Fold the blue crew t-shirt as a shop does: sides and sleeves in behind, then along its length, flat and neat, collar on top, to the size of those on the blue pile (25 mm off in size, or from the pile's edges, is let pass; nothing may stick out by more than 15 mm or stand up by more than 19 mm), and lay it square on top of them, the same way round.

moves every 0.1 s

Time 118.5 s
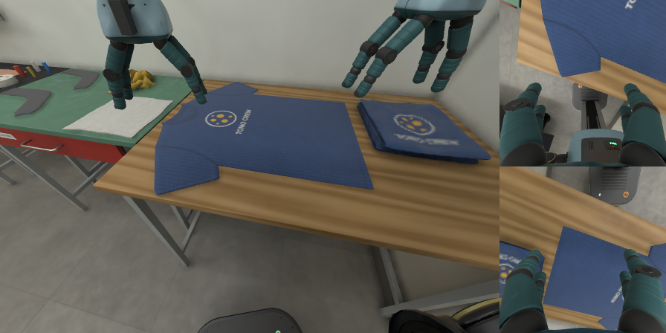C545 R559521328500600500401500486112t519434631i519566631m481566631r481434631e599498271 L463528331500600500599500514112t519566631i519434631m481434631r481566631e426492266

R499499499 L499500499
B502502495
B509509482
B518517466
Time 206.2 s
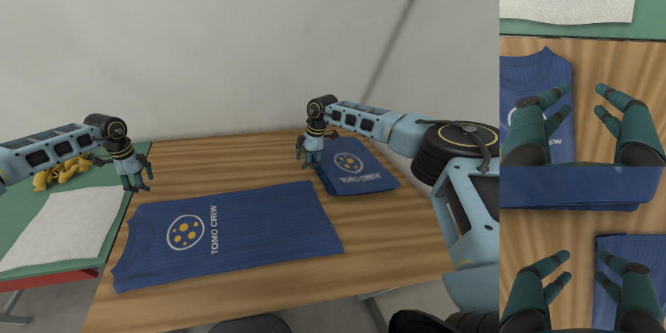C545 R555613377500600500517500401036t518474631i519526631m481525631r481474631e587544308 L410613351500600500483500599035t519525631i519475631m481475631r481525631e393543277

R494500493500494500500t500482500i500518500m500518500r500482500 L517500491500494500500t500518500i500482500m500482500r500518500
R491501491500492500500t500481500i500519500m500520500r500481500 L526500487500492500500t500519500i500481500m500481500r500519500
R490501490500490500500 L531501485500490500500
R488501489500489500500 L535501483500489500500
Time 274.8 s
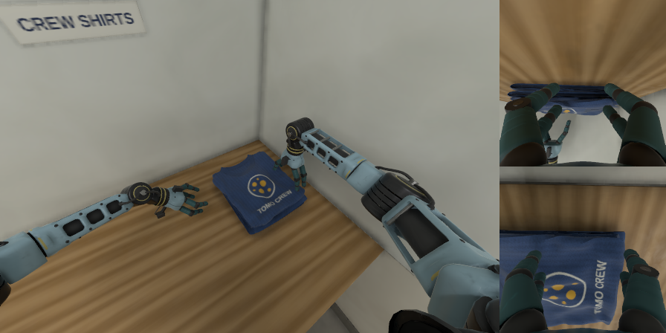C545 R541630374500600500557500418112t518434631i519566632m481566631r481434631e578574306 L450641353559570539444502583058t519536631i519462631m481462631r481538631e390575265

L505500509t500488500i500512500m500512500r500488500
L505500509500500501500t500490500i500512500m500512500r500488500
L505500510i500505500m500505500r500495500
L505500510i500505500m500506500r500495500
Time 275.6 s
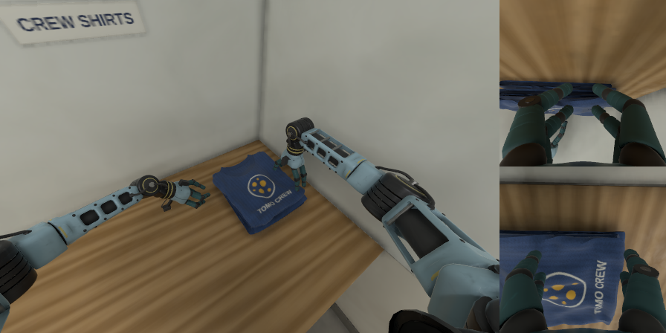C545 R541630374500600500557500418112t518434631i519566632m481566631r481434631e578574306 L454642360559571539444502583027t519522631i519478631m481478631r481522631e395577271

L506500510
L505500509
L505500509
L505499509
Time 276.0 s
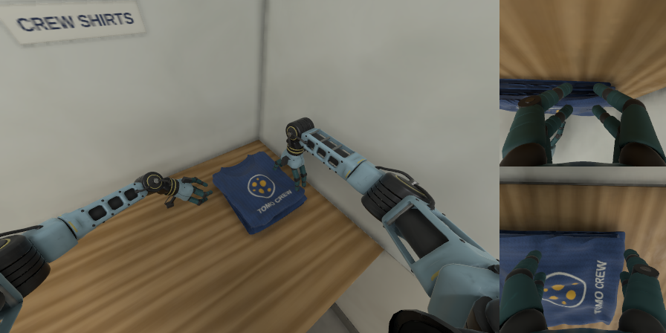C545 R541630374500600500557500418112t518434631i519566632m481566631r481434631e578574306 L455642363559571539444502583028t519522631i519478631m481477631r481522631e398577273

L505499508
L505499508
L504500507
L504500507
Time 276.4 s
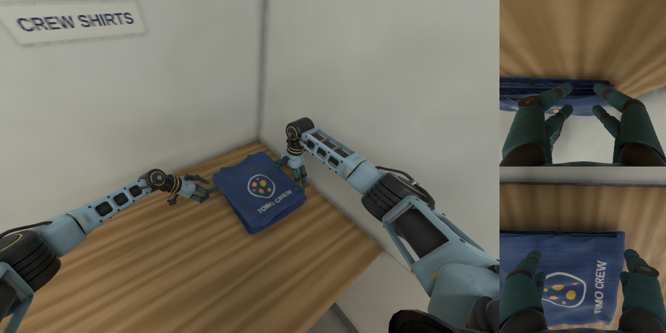C545 R541630374500600500557500418112t518434631i519566632m481566631r481434631e578574306 L457642366559571539444502583028t519522631i519478631m481477631r481522631e401578276

L503500506
L503499506
L503499505
L502499503
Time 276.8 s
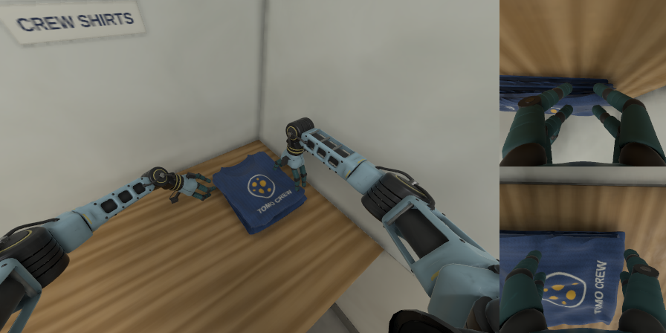C545 R541630374500600500557500418112t518434631i519566632m481566631r481434631e578574306 L458642368559571539444502583028t519522631i519478631m481477631r481522631e403578277

hold
hold
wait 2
L502499500
L503499501
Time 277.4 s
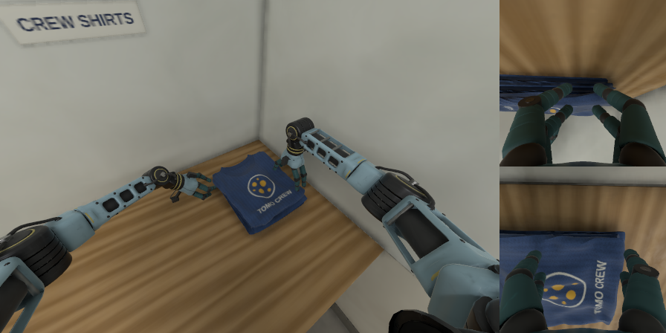C545 R541630374500600500557500418112t518434631i519566632m481566631r481434631e578574306 L458642369559571539444502583028t519522631i519478631m481477631r481522631e404578278

L505499502
L505499502
L506499502
L507499503
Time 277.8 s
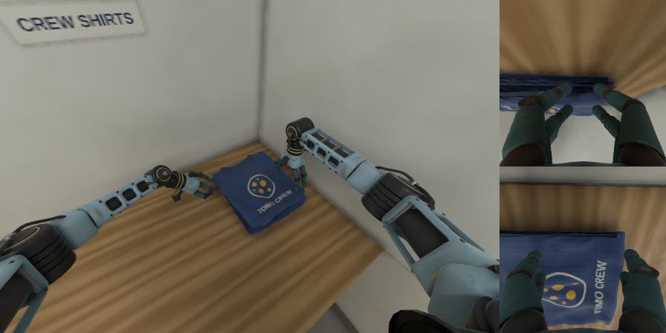C545 R541630374500600500557500418112t518434631i519566632m481566631r481434631e578574306 L460642370559571539444502583028t519522631i519478631m481477631r481522631e405578279

L507499503
L507499503
L506499503
L507499503
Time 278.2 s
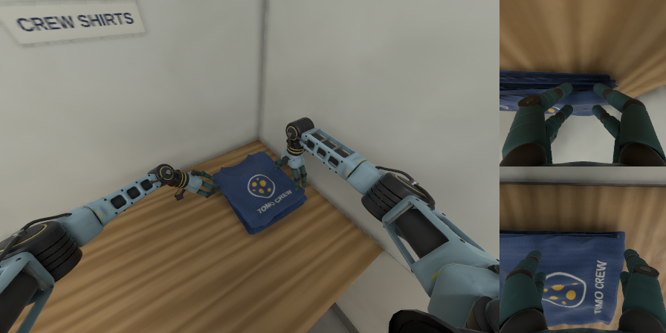C545 R541630374500600500557500418112t518434631i519566632m481566631r481434631e578574306 L462642371559571539444502583028t519522631i519478631m481477631r481522631e407578280

L506499503
L506499503
L507499503
L507499503
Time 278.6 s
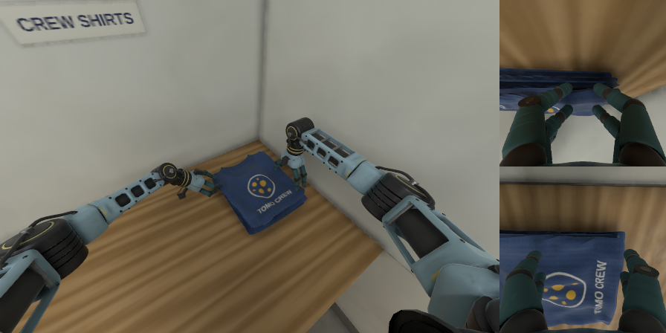C545 R541630374500600500557500418112t518434631i519566632m481566631r481434631e578574306 L463642373559571539444502583028t519522631i519478631m481477631r481522631e410578282

L507499503
L506499503
L506499503
L506499503
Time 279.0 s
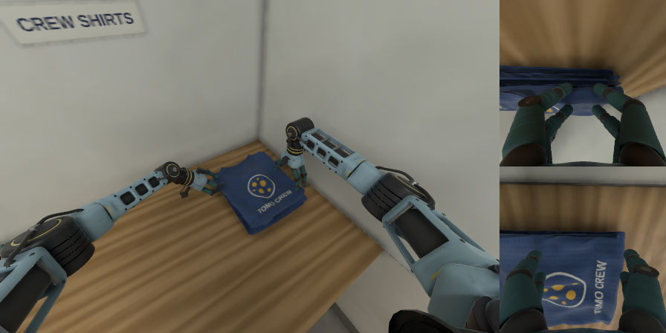C545 R541630374500600500557500418112t518434631i519566632m481566631r481434631e578574306 L466642374559571539444502583028t519522631i519478631m481477631r481522631e412578283

L507499503
L507499503
L507499503
L506499502500500501500
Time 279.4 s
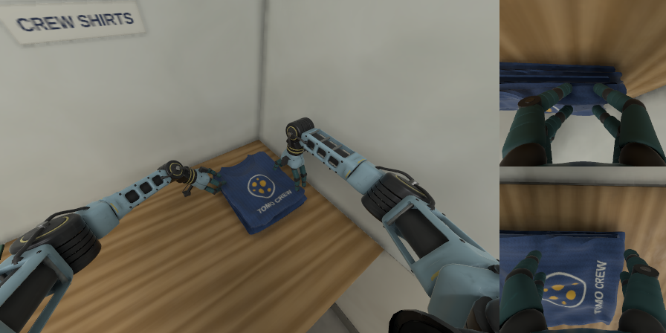C545 R541630374500600500557500418112t518434631i519566632m481566631r481434631e578574306 L468642376559571539444502583028t519522631i519478631m481477631r481522631e414578284

L505499502
L504499501
hold
hold
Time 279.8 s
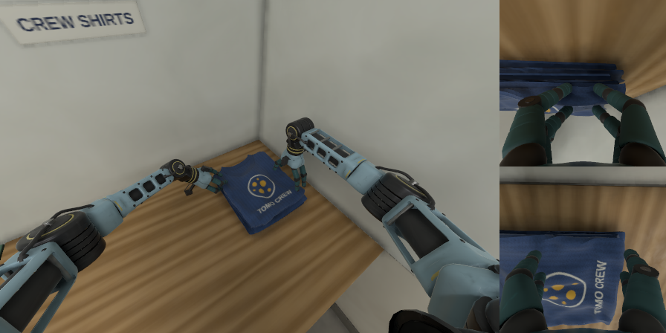C545 R541630374500600500557500418112t518434631i519566632m481566631r481434631e578574306 L469642377559571539444501583028t519522631i519478631m481477631r481522631e416578285

hold
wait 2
Re498503501 Lt500500499e499502501
Re498506502 Le497504501
R500498499e499508502 L500498499e495506501
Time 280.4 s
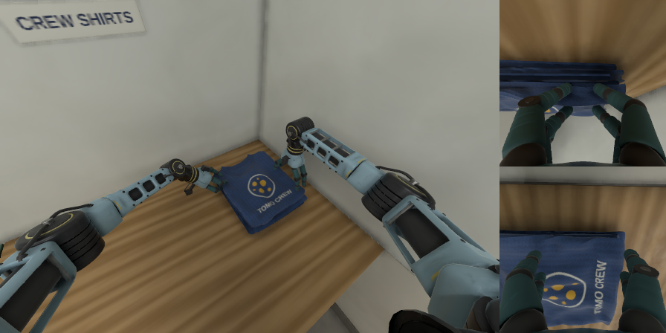C545 R541629374500600500557500418112t518434631i519566632m481566631r481434631e578574306 L469641377558571539444501583028t519522631i519478631m481477631r481522631e415577285

Re499510503 Le494507501
Re499511503 Le493509501
Re500513503 Lt500500501e492511501
Re499515504 Le492513501
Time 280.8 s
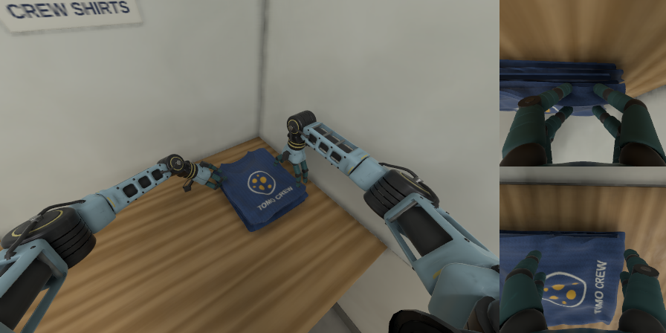C545 R541623374500600501557501418112t518434631i519566632m481566631r481434631e579572307 L469635377558571539444501583028t519522631i519478631m481477631r481522631e413574286

Re499516504 Le492514501
Re499517504 Le492515501
Re498518504 Le492516501
Re498518504 Le493517501
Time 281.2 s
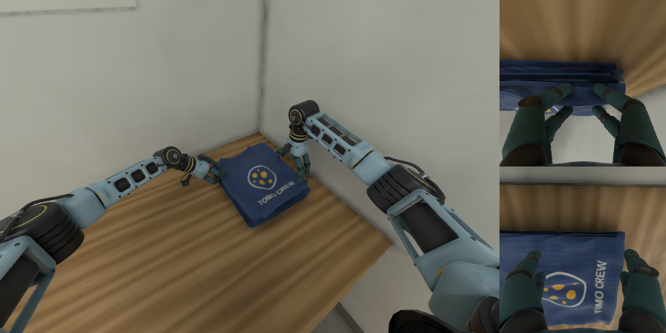C545 R541615374500600501557501418112t518434631i519566632m481566631r481434631e579569308 L469627377558571539444501583028t519522631i519478631m481477631r481522631e409570286

Re497517504 Le494517501
Re497516504 Le495516501
Re496515504 Le496515501
Re496514504 Le496514501
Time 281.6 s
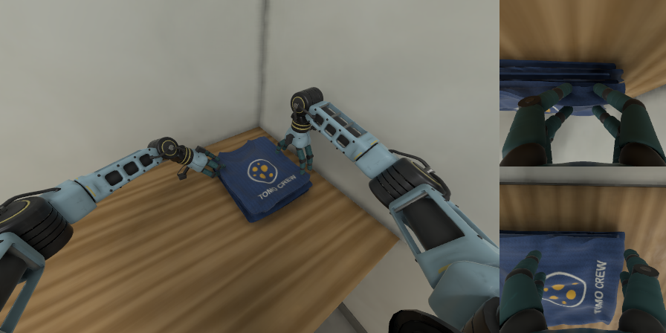C545 R541606374500600501557501418112t518434631i519566632m481566631r481434631e579566309 L469618377558571539444501583028t519522631i519478631m481477631r481522631e407566286

Re496513504 L501500498e497513501
R500500498e496511503 Le498512501
Re496509503 Le499510501
hold
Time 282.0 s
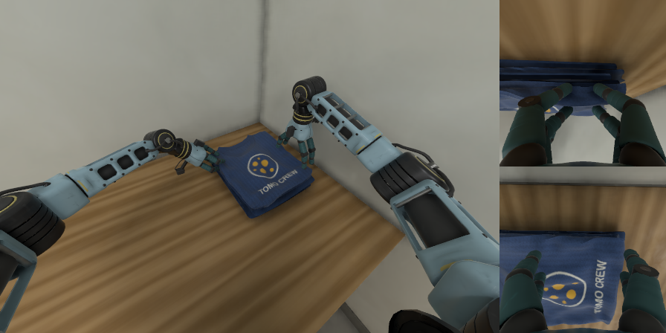C545 R541600374500600501557501418112t518434631i519566632m481566631r481434631e579563310 L469612377558571539444501583028t519522631i519478631m481477631r481522631e405563286

R500501499 L500500499
hold
hold
hold
R498498502502500501500t500509500i500492499m500491500r500509500
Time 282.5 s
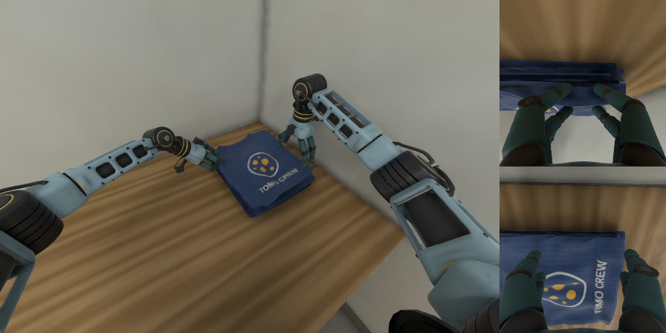C545 R541598374500600500557500418112t518434631i519566632m481566631r481434631e579562310 L469610377559571539444501583028t519522631i519478631m481477631r481522631e405562286

R496497506504500502500t500512500i500488499m500487500r500513500
R493496509506500504500t500511500m500488500r500512500
R492495511507500505500t500511500i500489500m500489500r500511500
R491495513508500505500t500512500i500488500m500488500r500512500
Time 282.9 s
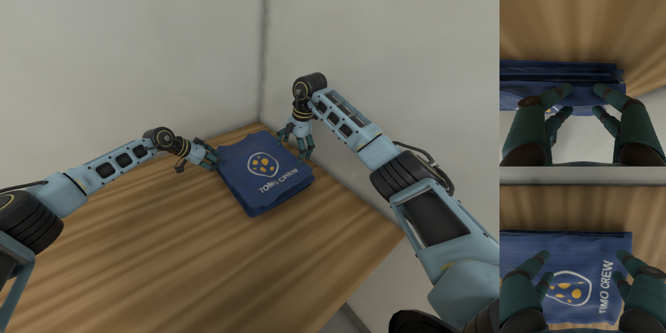C545 R539597377497600505557506418089t518448631i519554631m481552631r481448631e578562310 L469610377559571539444501583028t519522631i519478631m481477631r481522631e405562286

R490495515508500506500t500511500i500488500m500488500r500512500
R489495516509500506500t500511500i500489500m500489500r500511500 Lt500501500
R488495517510500507500t500511500i500488500m500489500r500511500
R488495518511500507500t500512500i500488500m500488500r500511500
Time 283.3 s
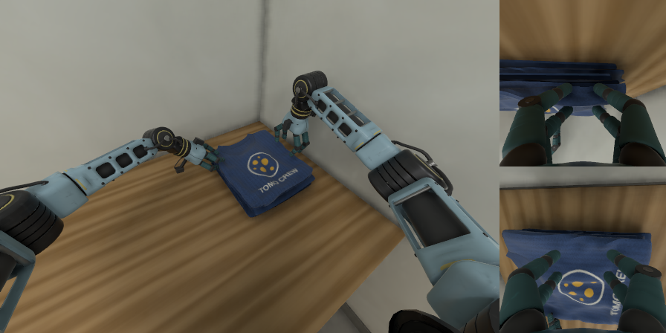C545 R536596383490598514556517419060t518463631i519540631m481539631r481461631e578562310 L469610377559571539444501583029t519523631i519478631m481477631r481522631e405562286

R487496518511500508500t500512500i500488500m500488500r500512500
R487497519511500508500t500512500i500488500m500488500r500512500
R486497520512501508500t500513500i500488500m500488500r500512500
R486498521512501508500t500506500i500488500m500489500r500512500 Lt500500499
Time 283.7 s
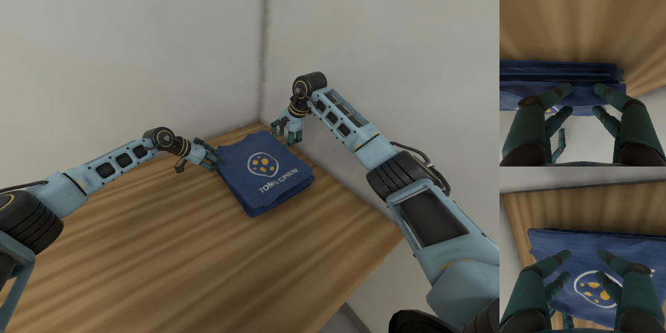C545 R531595389482595526554531422031t518479631i519526631m481525631r481475631e577563310 L469610377559571539444501583029t519523631i519478631m481477631r481522631e405562286

R486498521512501508500t500505500i500494500m500494500r500506500
R486499521512500508500t500502500m500498500
R486500522512500508500t500505498i500495498m500494498r500506498
R486501522512500508500t500501500i500497500m500498500r500502500 Lt500500501
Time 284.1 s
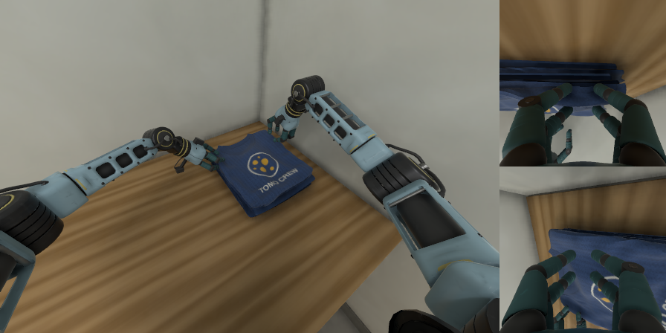C545 R527594397474589537550545426019t518484631i519519631m481518631r481482631e575564310 L469610377559571539444501583029t519523630i519478631m481477631r481522631e405562286

R486501521511500508500m500499500r500501500
R486502520511500507500
R486503520510500507500t500499500
R487504519510500506500
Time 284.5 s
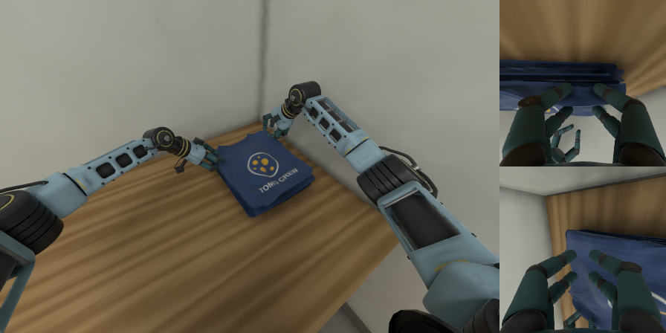C545 R522595404468582547546557432017t518484631i519517631m481517631r481483631e573565311 L469610377559571539444501583029t519523631i519478631m481477631r481522631e405562286

R488504519510500506500
R488505517509500506500
R489505516509500506500
R490505515508501505500
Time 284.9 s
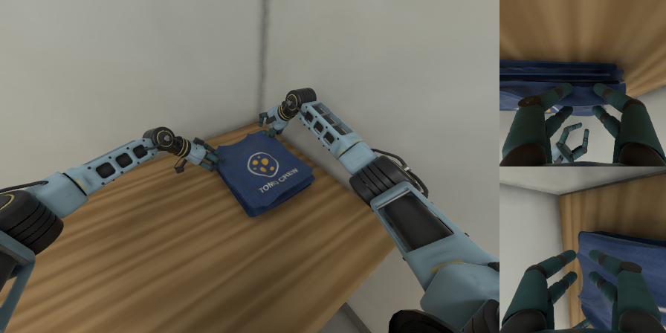C545 R518596411462575554542566438017t518483631i519517631m481517631r481483631e569567311 L469610377559571539444501583028t519523631i519478631m481477631r481522631e405562286

R490505514508501505500
R492505512507501504500
R492504510506500504500
R495502507
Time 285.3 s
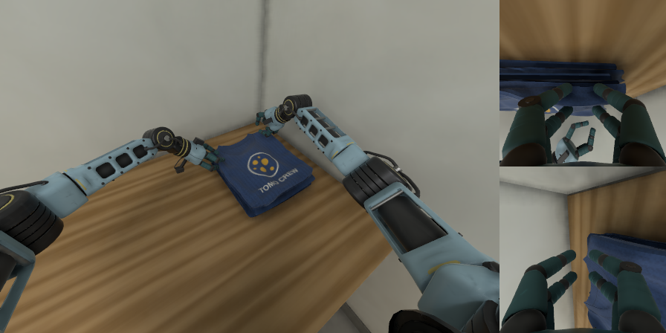C545 R515598415459569560539573443017t518483631i519517631m481517631r481483631e566567311 L469610377559571539444501583028t519523631i519478631m481477631r481522631e405562286

hold
R499500500
hold
hold
hold
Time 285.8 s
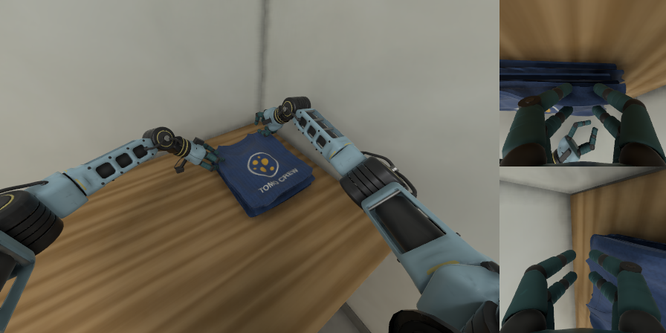C545 R514598417458567561538574444017t518483631i519517631m481517631r481483631e565567311 L469610377559571539444501583028t519523631i519478631m481477631r481522631e405562286

R500499498501500500500
R500501499502500501500
R500503499
R500505500503500502500
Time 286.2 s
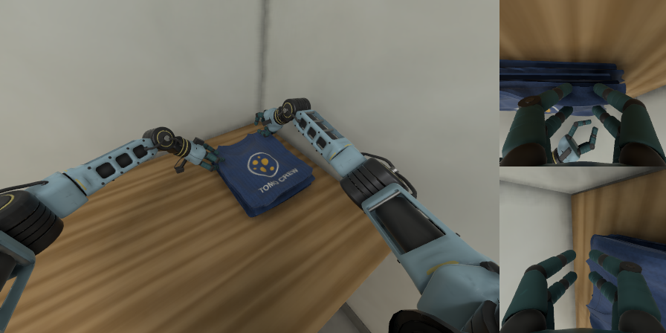C545 R514598417458566562537575446017t518483631i519517631m481517631r481483631e565568311 L469610377559571539444501583028t519523631i519478631m481477631r481522631e405562286

R499506500504500503500
R499506500504500503500
R499507499504500503500
R499507499504500503500
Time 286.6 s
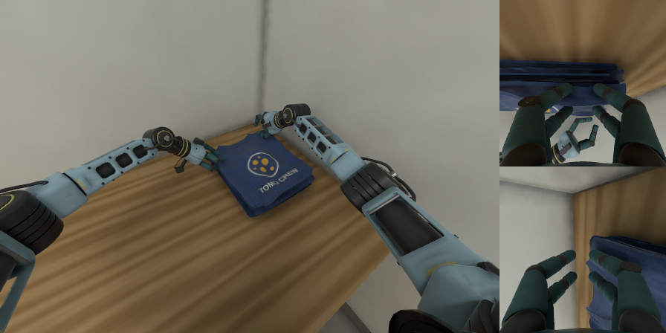C545 R514601417456562565535578449017t518483631i519517631m481517631r481483631e566570310 L469610377559571539444501583028t519523631i519478631m481477631r481522631e405562286

R499507498504500502500
R500507498503500502500
R500508498
R500507498502500501500
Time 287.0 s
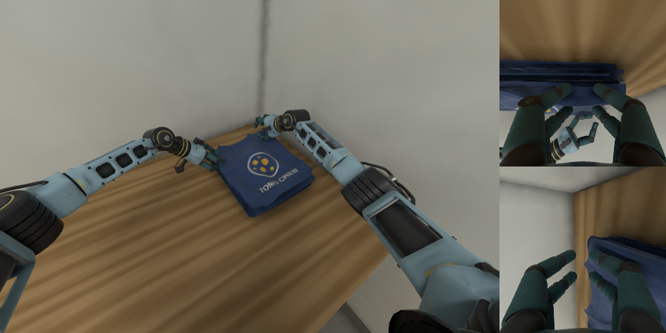C545 R513603418455559567533581451017t518483631i519517631m481517631r481483631e567573309 L469610377559571539444501583028t519523631i519478631m481477631r481522631e405562286

R499507498
R499507498
R499507498
R499507498 Lt500500499
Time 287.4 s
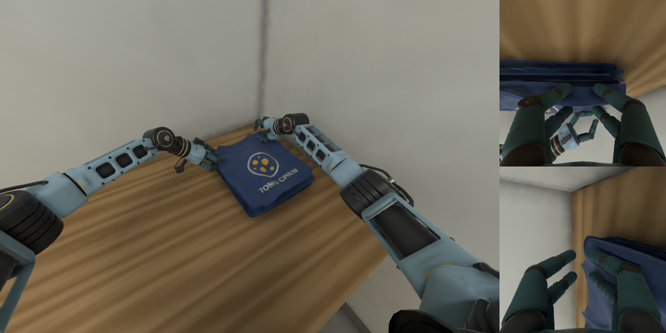C545 R513606417454558567533581452017t518483631i519516631m481517631r481483631e566574309 L469610377559571539444501583028t519523631i519478631m481477631r481522631e405562286

R499507497
R499507497
R498507497i500501500 Lt500500501
R498507497 Lt500500501
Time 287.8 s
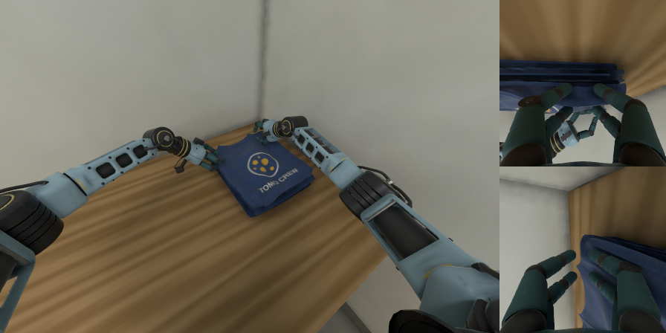C545 R513608417454558567533581452016t518483631i519516631m481517631r481483631e566575308 L469610377559571539444501583029t519523631i519478631m481477631r481522631e405562286

hold
R499504498i500502500
hold
hold
Ri500504501m500502501
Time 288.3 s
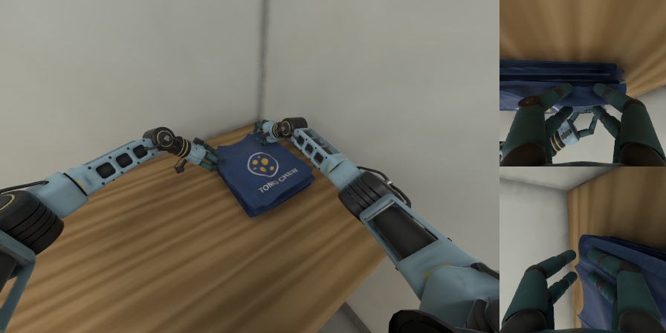C545 R512609417454559567534581452016t518483631i519515630m481515631r481483631e566575309 L469610377559571539444501583029t519523631i519478631m481477631r481522631e405562286

Ri500505501m500503501
hold
hold
Ri500506502m500504501
hold
Ri500506502m500504501
Ri500506502m500504501
R499502498
Ri500506502m500504501
Ri500506501
Rm500504501
Ri500507501
Rm500505501
Lt500500499
hold
hold
Lt500500501
Ri500507502 Lt500500501
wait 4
R499498498 L496499497t500511500i500489500m500490500r500510500
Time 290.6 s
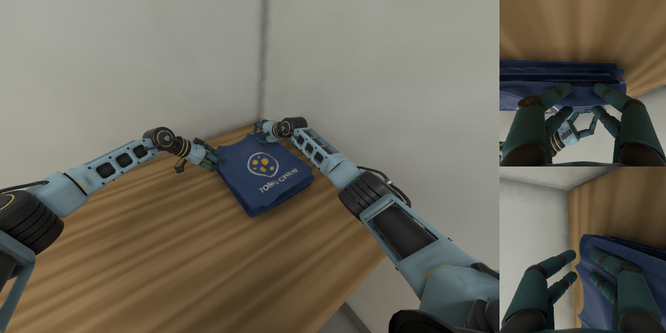C545 R512609417455558567534581452018t518483631i519517631m481517631r481483631e565575309 L469610377559571539444501583029t519523631i519477631m481477631r481523631e405562286

R500494497499500501500 L493499494t500526499i500478500m500478500r500522500
R500490497 L489499491t500540497i500468500m500468500r500532500
R501486496e503501500 L487499489501500499500t500534499i500465500m500465500r500535500
R502484495m500502500 L485499488t500518500m500475499r500525499
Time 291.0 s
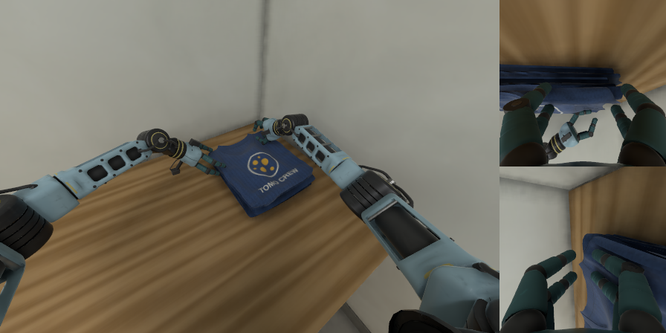C545 R512606416454559567533581451022t518483631i519522632m481520632r481483631e567575308 L466610374559571539444501583106t519565631i519442632m481442633r481558633e402562283

R503484494i500501500m500498500 L484499487m500487498
R504485493i500497499m500497499 L484498486
R505487492i500495499 L483499484
R506488491i500495499m500498500 L483499483
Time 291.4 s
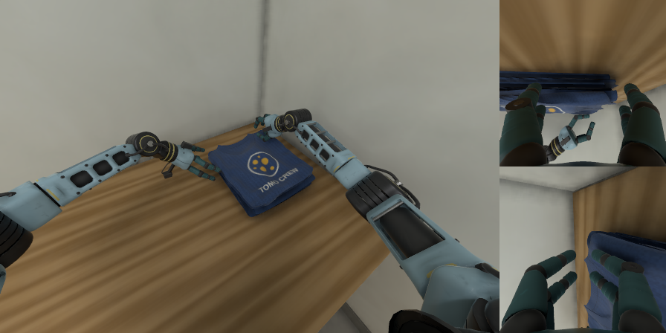C545 R514601415454559567533581451020t518483631i519519632m481518631r481483631e570575308 L461609370559570540444501583112t519566631i519434631m481434631r481566631e397562279

R508489489 L483499481
R509490486m500499500 L485498480
R510490484 L486498479
R511492483 L488498478
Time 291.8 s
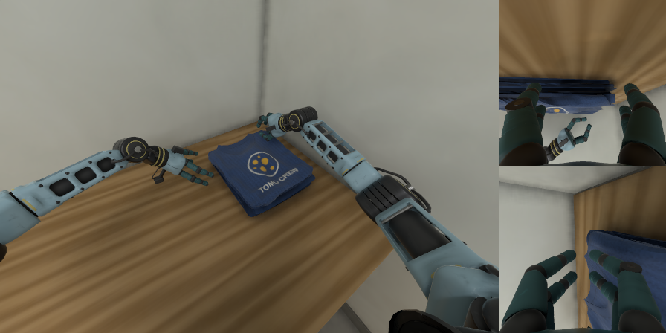C545 R516598411454559567533581452018t518483631i519517631m481517631r481483631e575576306 L456609364559570540444501583112t519566631i519434631m481434631r481566631e391561274

R512493482 L489499477
R513494481 L490499477
R514495481 L491499477
R513496481 L492499478
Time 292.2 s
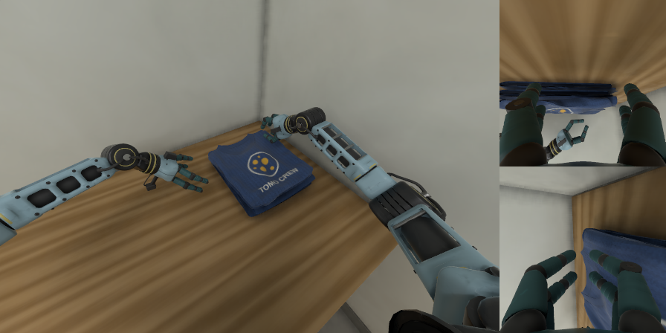C545 R520596405454559567533581452018t518483631i519517631m481517631r481483631e582578303 L452608357559570540444501583112t519566631i519434631m481434631r481566631e386561268

R513497482 L494499479
R511498482 L495499481
R510499484 L496499483
R507499489 L498499488
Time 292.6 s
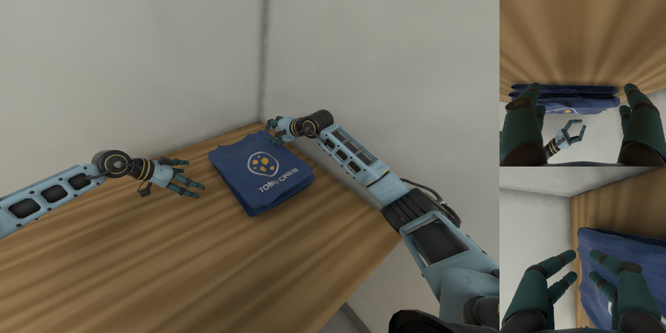C545 R524596401454559567533581452018t518483631i519517631m481517631r481483631e588579300 L451608352559570540444501583112t519566631i519434631m481434631r481566631e383560263

R504499493
hold
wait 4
R501499499
R501500500
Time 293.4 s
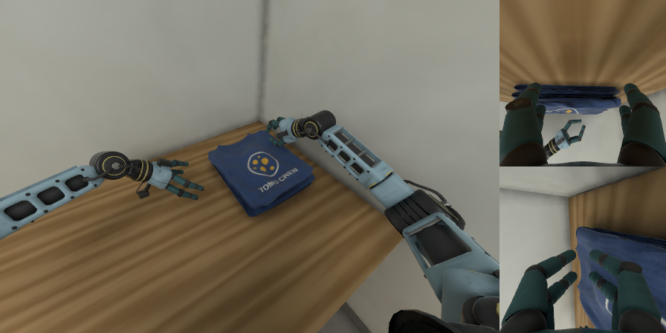C545 R525596399454559567533581451018t518483631i519517631m481517631r481483631e590579299 L450608351559570539444501583112t519566631i519434631m481434631r481566631e382560262

hold
hold
R501499499
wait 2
R496499497
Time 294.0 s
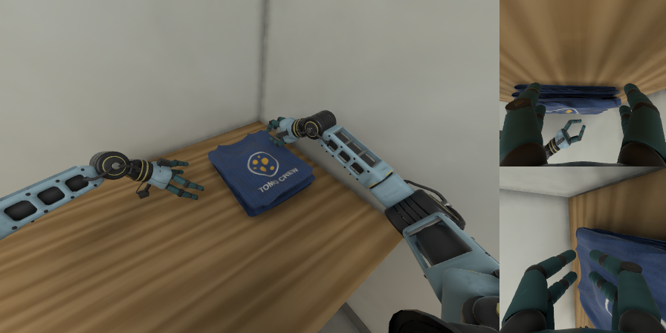C545 R525596399454559567533581451018t518483631i519517631m481517631r481483631e590579299 L450608351559570539444501583112t519566631i519434631m481434631r481566631e382560262

R491499494
R486499492
R483499490
R480499489
